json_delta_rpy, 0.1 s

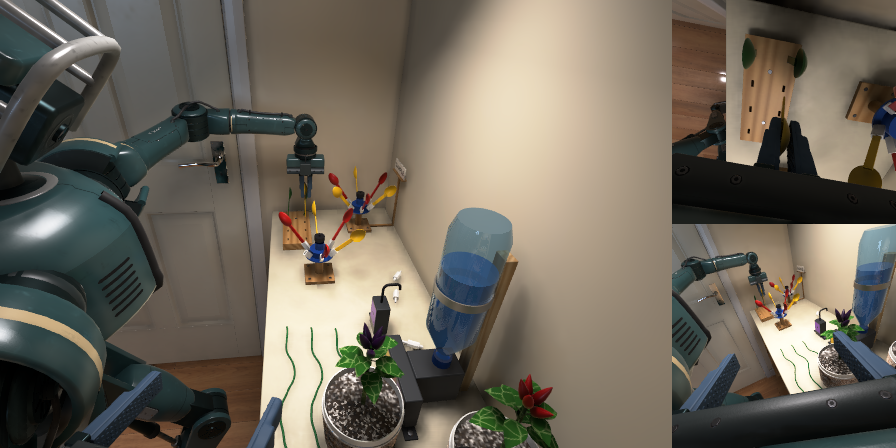R 239 -284 318, 51 83 -24, 85 -52 2, 110. L 525 452 141, 0 -1 -100, 97 -26 0, 9. Base. Camera 277 -488 619, 30 80 -52, 94 -33 4

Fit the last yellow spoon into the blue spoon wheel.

{"left": {"position": {"x": -8.7, "y": -17.9, "z": 5.7}, "rotation": {"roll": 2.5, "pitch": -2.0, "yaw": -4.7}, "grip": 0.07}}
